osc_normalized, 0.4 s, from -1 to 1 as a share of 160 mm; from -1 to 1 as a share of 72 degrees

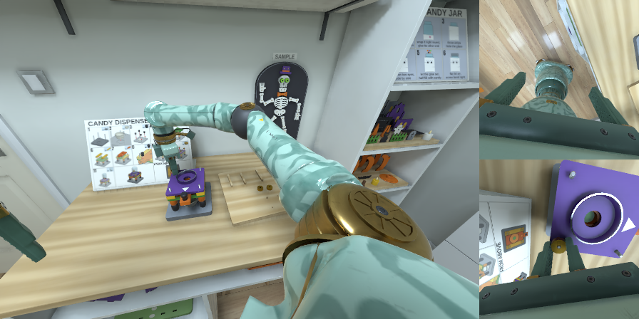R 613 -381 123, 0 0 -100, -90 44 0, 23. L 412 18 285, 0 0 -100, 0 -100 0, 110. Base. Head -60 32. Camera 144 -77 479, 43 -73 -53, -86 -51 0

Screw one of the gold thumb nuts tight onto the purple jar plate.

[-0.004, -0.003, 0.006, 0.000, 0.000, 0.064, 0.30, 0.000, 0.000, 0.000, 0.000, 0.000, 0.000, -1.00, 0.000, 0.000, 0.000, 0.000, 0.000]
